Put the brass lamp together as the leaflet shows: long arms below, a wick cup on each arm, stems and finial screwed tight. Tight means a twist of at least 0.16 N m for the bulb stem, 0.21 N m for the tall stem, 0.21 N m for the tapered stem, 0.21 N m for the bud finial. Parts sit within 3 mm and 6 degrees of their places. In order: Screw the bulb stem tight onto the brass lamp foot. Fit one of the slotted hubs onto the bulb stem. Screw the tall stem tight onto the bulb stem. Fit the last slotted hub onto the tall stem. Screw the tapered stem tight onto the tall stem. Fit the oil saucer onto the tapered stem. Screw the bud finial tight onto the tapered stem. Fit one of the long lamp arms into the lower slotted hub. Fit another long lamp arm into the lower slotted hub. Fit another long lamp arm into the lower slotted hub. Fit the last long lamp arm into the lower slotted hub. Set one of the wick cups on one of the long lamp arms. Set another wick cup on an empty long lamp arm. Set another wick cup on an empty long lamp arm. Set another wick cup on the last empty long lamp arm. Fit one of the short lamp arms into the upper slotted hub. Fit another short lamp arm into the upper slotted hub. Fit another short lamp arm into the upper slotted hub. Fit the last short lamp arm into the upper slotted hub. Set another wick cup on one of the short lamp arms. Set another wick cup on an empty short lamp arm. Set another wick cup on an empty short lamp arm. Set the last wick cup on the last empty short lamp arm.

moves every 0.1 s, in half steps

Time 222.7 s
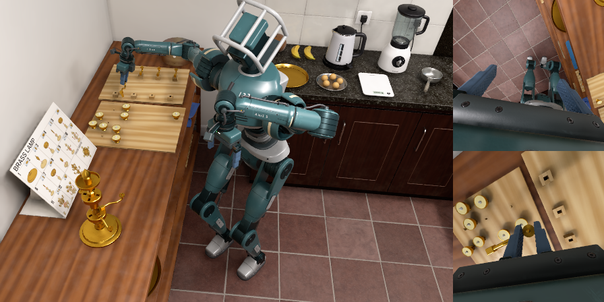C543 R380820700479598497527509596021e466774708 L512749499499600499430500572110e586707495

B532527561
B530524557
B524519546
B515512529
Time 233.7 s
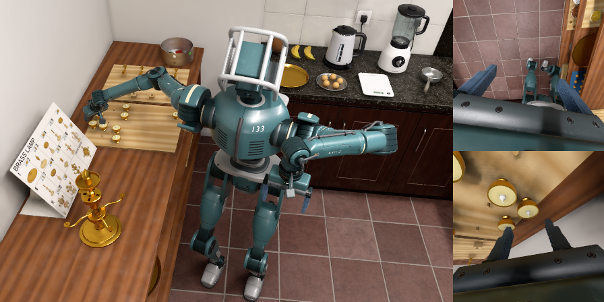C543 R350840658462584540427500431058e441766637 L556749452499600499406500535110e625707481

R489552501498500499500
R490556500
R496544499500500500460
R501526498500500500460
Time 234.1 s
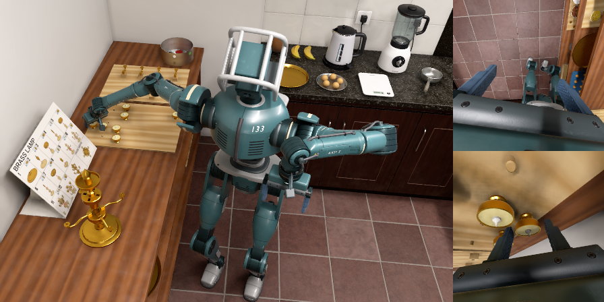C543 R348851658463584540427500431052e437771633 L556749452499600499406500535110e625707481

R501510498500500500460e502514497
R500502500500500500460e503508500
R500502500500500500490
R500502500500500500490
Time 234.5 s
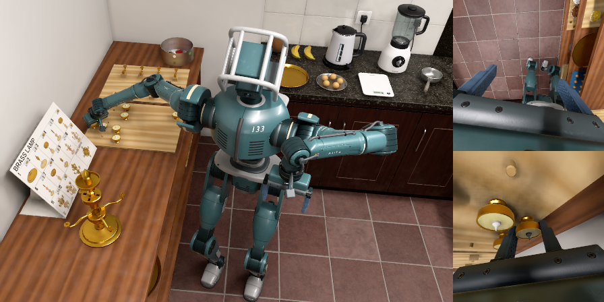C543 R349852658463584540427500431040e437773633 L556749452499600499406500535110e625707481

R500502500500500500490
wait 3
R501470496
R501436486
R505414453500498500500e520450523
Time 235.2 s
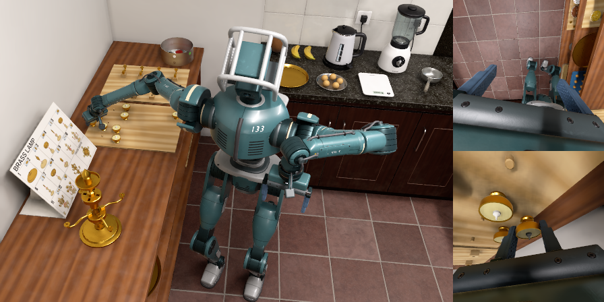C543 R349845656462584539427500431040e438768635 L556749453500600499406500535110e625707481

R512408418500496500500e521452522
R518416394500494500500e517458517
R524428383500494500500e507466508
R529442380500494500500e499476502
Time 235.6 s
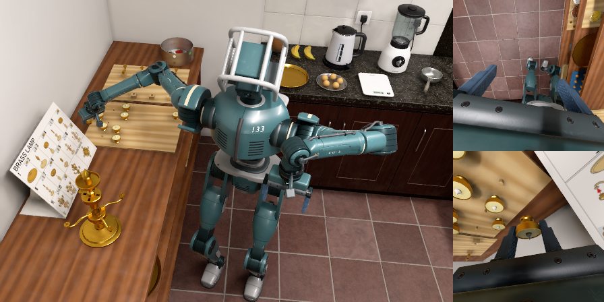C543 R352827636461584538430500428040e442759639 L556749452500600499406500535110e625707481

R536448375500492497500e496482499
R543454373500490497500e488484496
R549458375500488500500e485488490
R553464376500486500500e480492489
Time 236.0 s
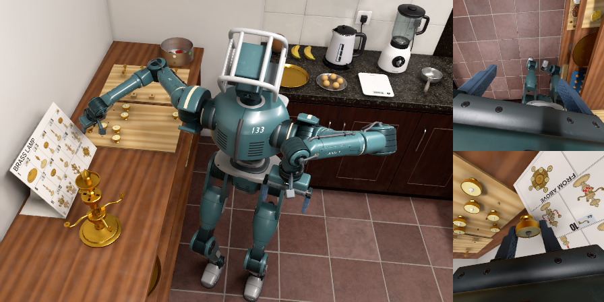C543 R361817609458584535436500423040e440756638 L556749452500600499406500535110e625707481

R556466376498486499500e471494485
R563474376500484497500e462504474
R565472378500482500500e457500471
R566476379500482500500e446500459
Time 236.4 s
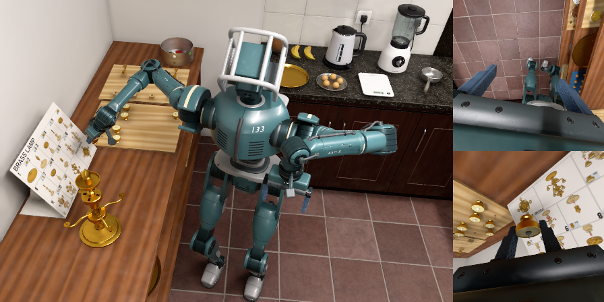C543 R374810583454584530445500416040e432755633 L556749452500600499406500535110e625707481

R569480378498480499500e439504448
R572482378498478499500e433504436
R572484378498476499500e427498421
R569488378498474499500e425494404
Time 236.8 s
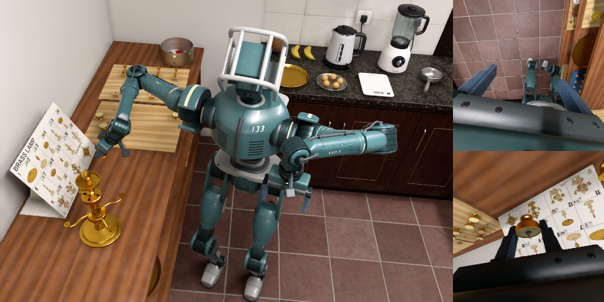C543 R389806557450584522459499409040e418755620 L556749453500600499406500535110e625707481

R567490377501472498500e426494387
R564492375501470498500
R561494372498468499500
R552498368498466499500
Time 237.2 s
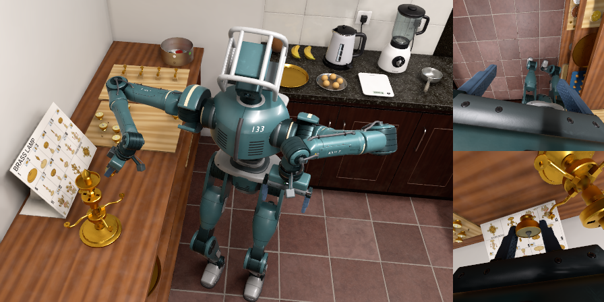C543 R403804529447584511480500402040e404753593 L556749452500600499406500535110e625707481

R543502366498466499500
R533508360498464499500
R523512359498464499500e500494385
R509520364498466499500e507494398
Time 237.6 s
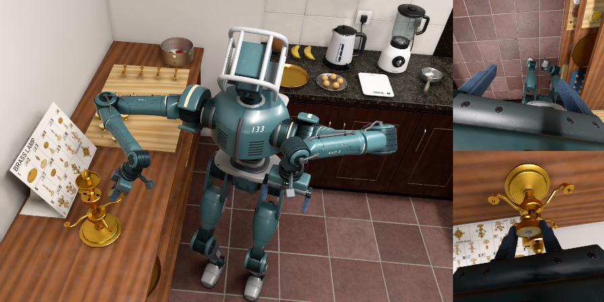C543 R410806500447585497506500400040e401752565 L556749452500600499406500535110e625707481

R496528377497468500500e511498419
R490536413497478500500
R490538448497486500500
R493524479
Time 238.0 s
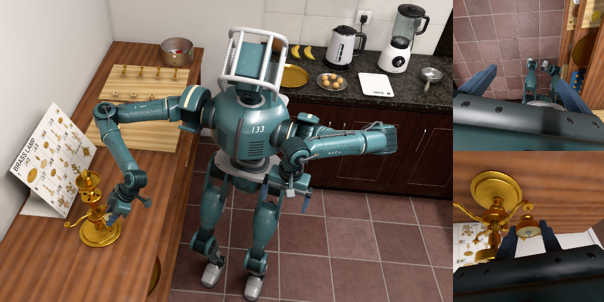C543 R410813480448585488523499403040e403753552 L556749452500600499406500535110e625707481

R497508495500498500500
hold
hold
R496504502
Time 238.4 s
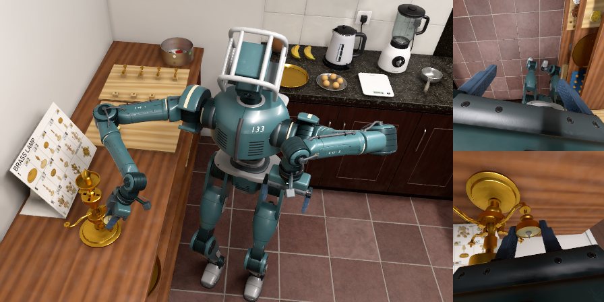C543 R409814479448585487523500403040e403753551 L556749452500600499406500535110e625707481

R494510501
R496514499
R498514499
R500512500
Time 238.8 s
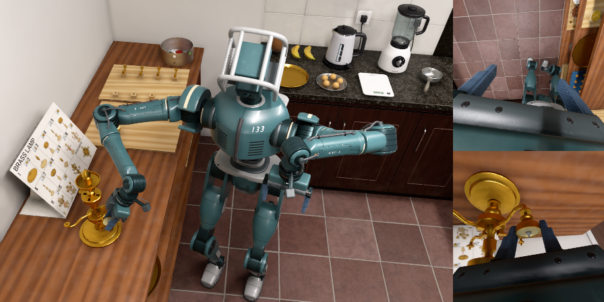C543 R409816479448585487523500403040e403754551 L556749452500600499406500535110e625707481

R499512502
hold
R500502500
hold
hold
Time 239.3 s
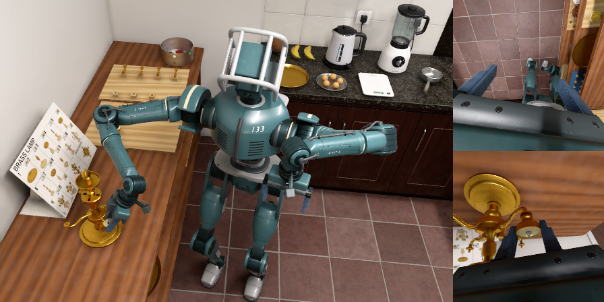C543 R409818479448585487523499403040e403755551 L556749452499600499406500535110e625707481

R500506500
R500510500
hold
R500502500500500500515
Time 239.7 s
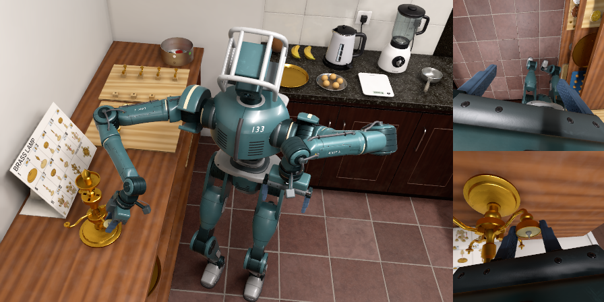C543 R408819479448584487523500403040e403755551 L556749452500600499406500535110e625707481

hold
hold
hold
R502496501
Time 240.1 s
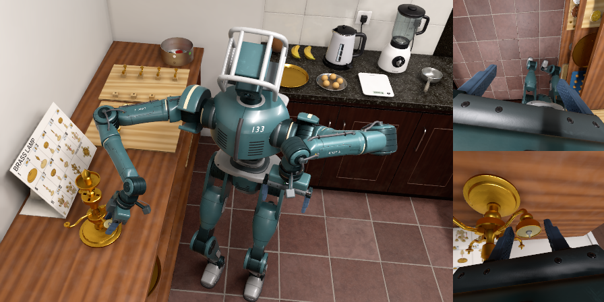C543 R408819479448584487523500403055e403755551 L556749452499600499406500535110e625707481

R500476503
R503452510500502500500
R513440541500514497500
R524442578501526496500
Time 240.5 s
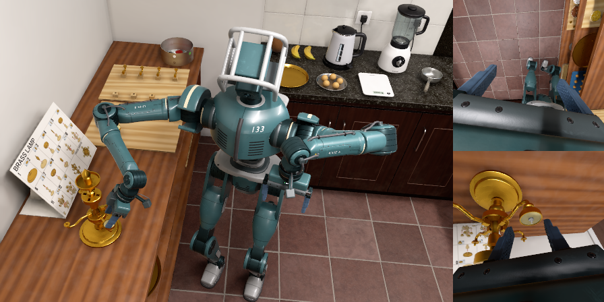C543 R410811483448585489520499402055e402753554 L556749452500600499406500535110e625707481

R521460612501536493500
R510482631502544491500
R494500639502548491500
R483512637502548491500
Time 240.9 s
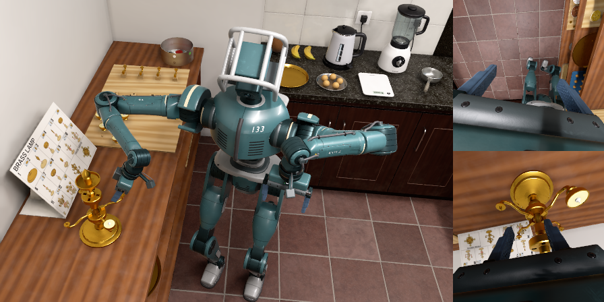C543 R412806509452588504490499401055e400752572 L556749452499600499406500535110e625707481

R471520636499548492500
R461526632499546492500
R451530625499544492500
R445532620498542493500e553502622
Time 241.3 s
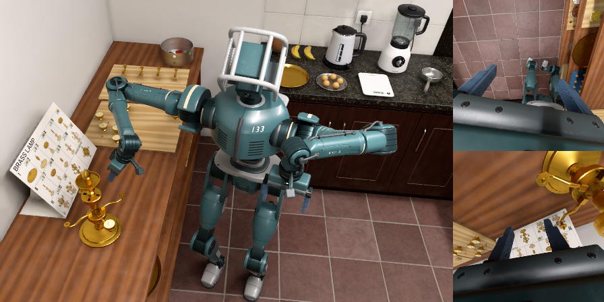C543 R404811537462591517457499410055e406753600 L556749453499600499406500535110e625707481

R442532617498538496500e561504613 Le500502500
R440532616498536496500e567506599
R438532612497534495500
R438534612497532495500
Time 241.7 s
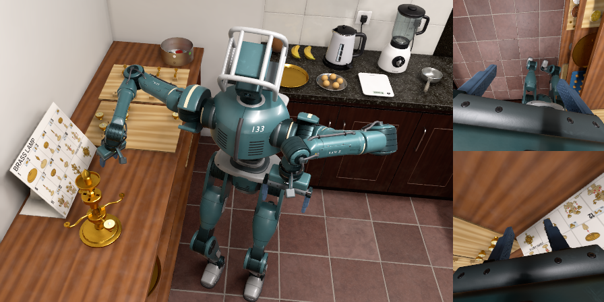C543 R391818562472593524434500425055e420754622 L556749453499600499406500535110e625707481

R437534614497532498500e554498551
R437532614498530499500e547502543
R440530613498528499500e541500535
R442528615497528498500e534500527
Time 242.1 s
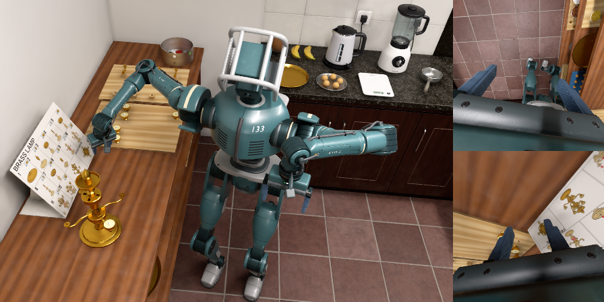C543 R378825587480594528419500441055e430754632 L556749453499600499406500535110e625707481

R445528617497526498500e528506520
R449526621497526500500e523508516
R455524623499524502500e518508512
R461522625500522500500e514512508
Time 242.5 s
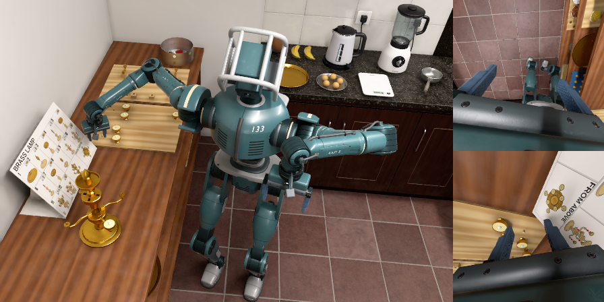C543 R368831614487595529409500458055e435755635 L556749453499600499406500535110e625707481

R467520625497520500500e511512506
R474520628497520500500e509516505
R485520624500518500500e506520502
R496522614500514500500
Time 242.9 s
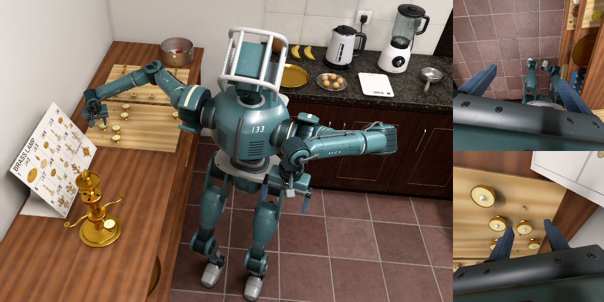C543 R363836641492595529404501472055e437759636 L556749453499600499406500535110e625707481

R499524584502508501500
R503526551502504501500
R501518518
R500506503
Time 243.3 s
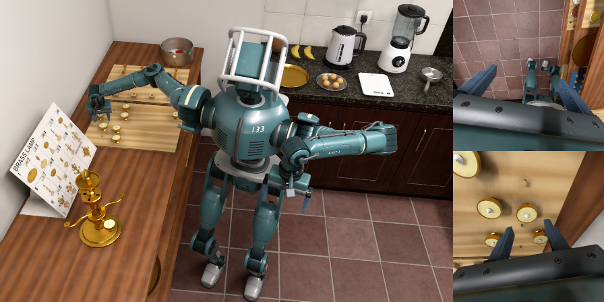C543 R363841654493595530403500477055e437761636 L556749453499600499406500535110e625707481

hold
hold
R500526500
R500550500
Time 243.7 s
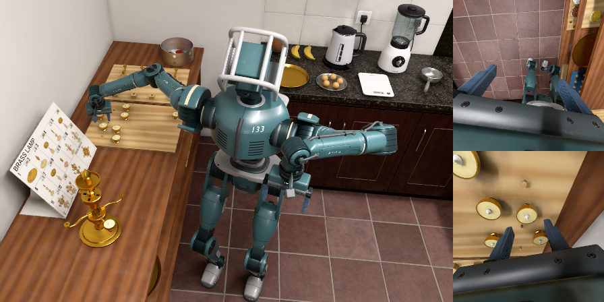C543 R363843654493595530403500477055e437762635 L556749452499600499406500535110e625707481

R498554499e492534488
R500542500500500500460
R502524501500500500460
R500510500500500500460
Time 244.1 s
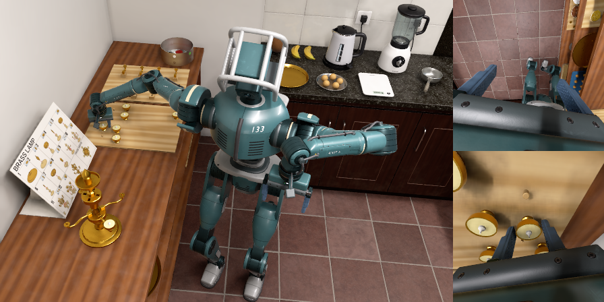C543 R363852654493595530403500476042e435768633 L556749453499600499406500535110e625707481

R498502499500500500460
R498502499500500500490
R500502500499500502490
R500502500499500502490
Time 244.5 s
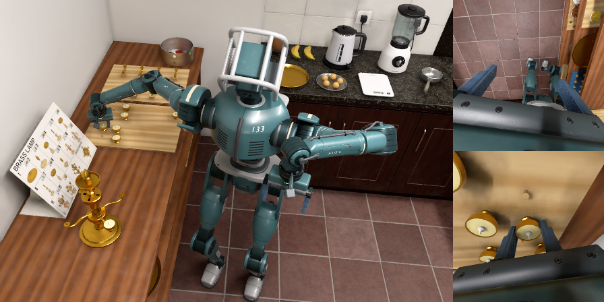C543 R363852654493595530403500476040e435768633 L556749452499600499406500535110e625707481

hold
hold
R499476494500504500500
R498452480500508500500
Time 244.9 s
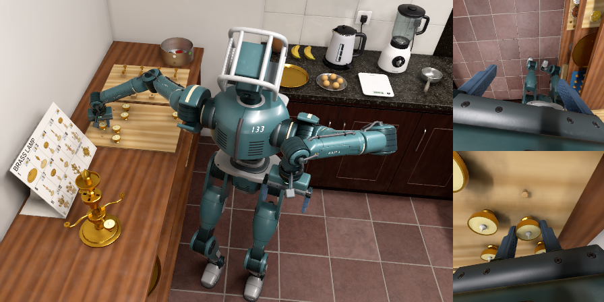C543 R363849653493595530402500478040e436767634 L556749453500600499406500535110e625707481

R501444442500524500500e493468502
R503448400500544500500e478476490
R505458376501560498500e463486476
R510466369500568497500e455494467
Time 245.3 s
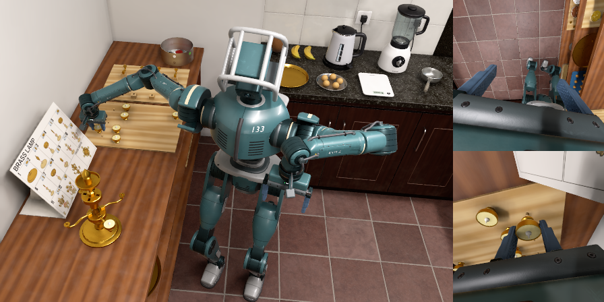C543 R364838632504595531401500513040e432761632 L556749452500600499406500535110e625707481

R513468365498574499500e452500461
R515466366500580500500e456502459
R516466364501584498500e457508455
R516464364500586497500
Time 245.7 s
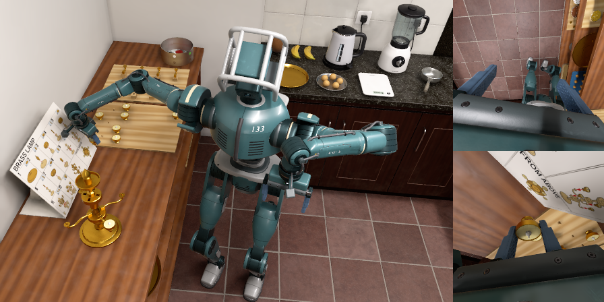C543 R367831603521595524425500566040e422762624 L556749453500600499406500535110e625707481

R517460363498588499500
R518458366500590500500
R519458364501592498500e472500462
R517458363500594497500e478502467
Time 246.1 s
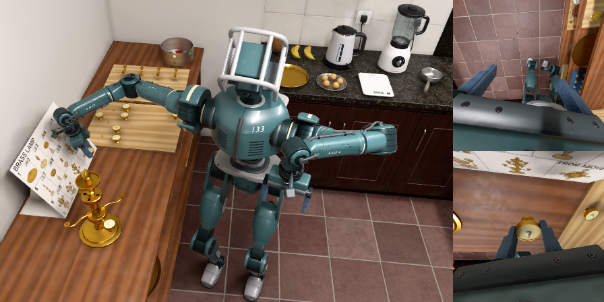C543 R371822573531595506482500598040e415761615 L556749452500600499406500535110e625707481

R516458364498594499500e479502468
R516460364500594500500
R516462364500592500500
R513468365498592499500
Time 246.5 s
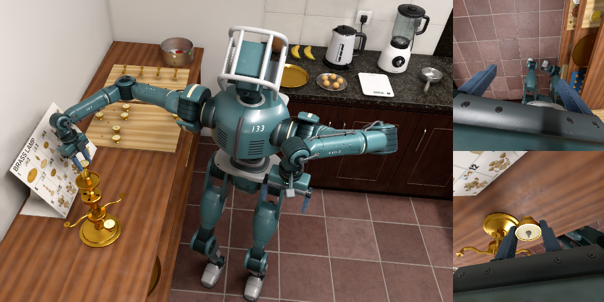C543 R374814544528595485549500587040e411760608 L556749452500600499406500535110e625707481

R511476368498588499500
R509488379498582499500
R506504410499560502500
R502518446499536502500
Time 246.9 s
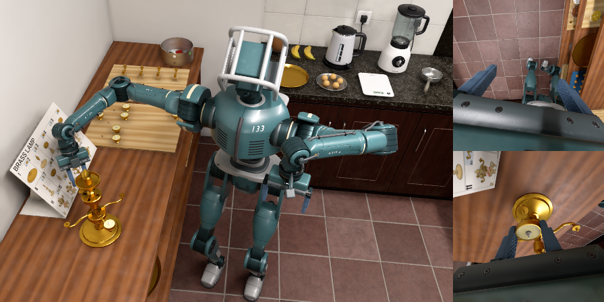C543 R376812522517595473585500552040e407756601 L556749452500600499406500535110e625707481

R500518474500518500500
hold
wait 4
R499500502
hold
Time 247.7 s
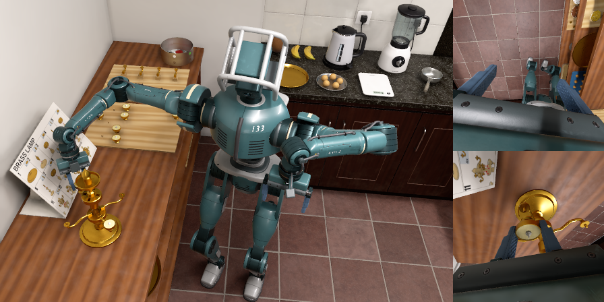C543 R376814520516595472588500548040e406755599 L556749452500600499406500535110e625707481

hold
hold
R494508508499500502500e503510505
R489516514
R491516511
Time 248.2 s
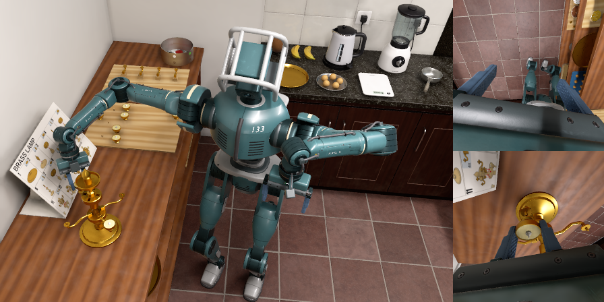C543 R374816521515595471588501548040e407756600 L556749452500600499406500535110e625707481

R498514506
R500514503
R500514500
hold
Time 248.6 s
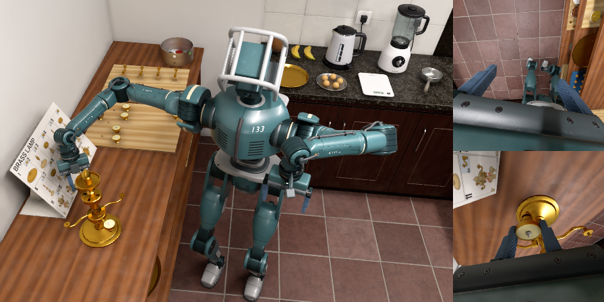C543 R374819522515595471588501548040e407756600 L556749452499600499406500535110e625707481

R500502500
hold
hold
R500506500
R500510500
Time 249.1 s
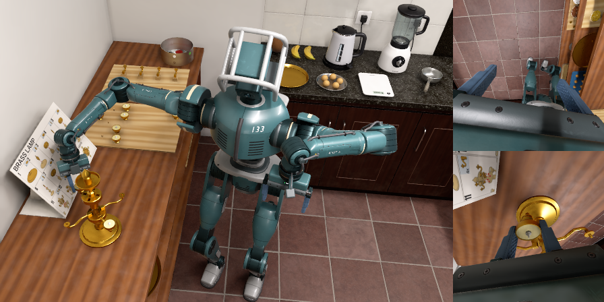C543 R374820522515595471588501548040e407756600 L556749453500600499406500535110e625707481

hold
R500502500500500500515
hold
hold
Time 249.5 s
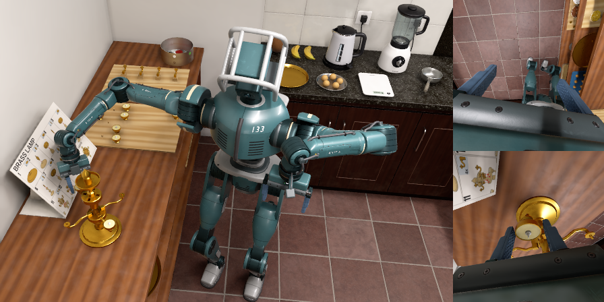C543 R374820522515595471588501548054e406756600 L556749453500600499406500535110e625707481

hold
R500496500
R499478502
R498458509500498500500
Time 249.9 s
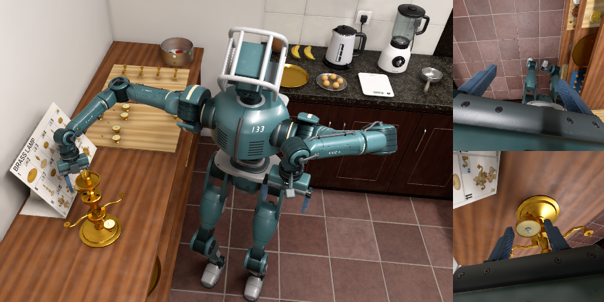C543 R374817522515595471588501548055e407756600 L556749452500600499406500535110e625707481

R496460540500490500500
R493476579500482500500
R491494611502474501500e533532557
R493508627502466501500e539534560
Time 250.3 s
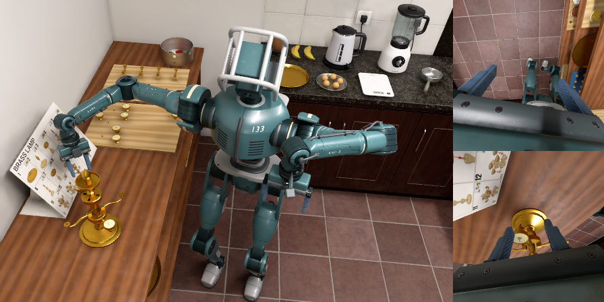C543 R373813541519595474580501561055e411760609 L556749453499600499406500535110e625707481

R498518634502460501500e540530555
R502524635502456501500e540522550
R507526636502452501500e539512547
R509528636503450500500e542510544
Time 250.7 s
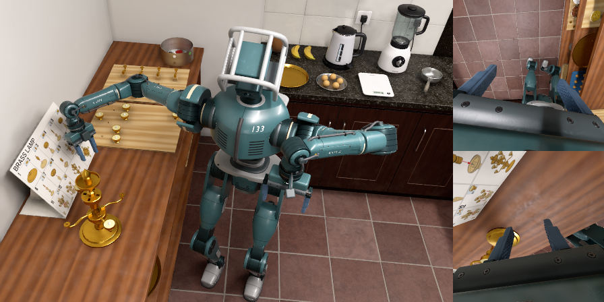C543 R373818570525595482555501583055e421765621 L556749452499600499406500535110e625707481

R512528635503450500500e540506540
R515528632502450501500e541502538
R518528635502450501500e540480540
R518526632500452500500
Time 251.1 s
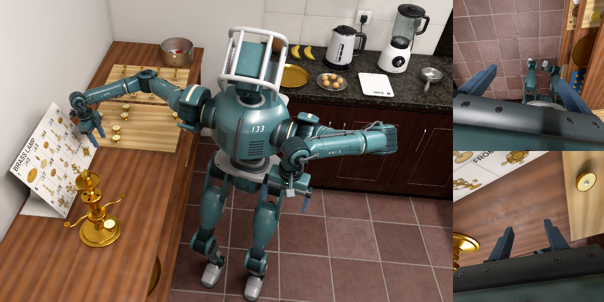C543 R376824595529595492526501597055e429765630 L556749453499600499406500535110e625707481

R516524633500456500500
R513526634502460501500
R513528634503462500500e526496518
R510532631501466498500e520506511
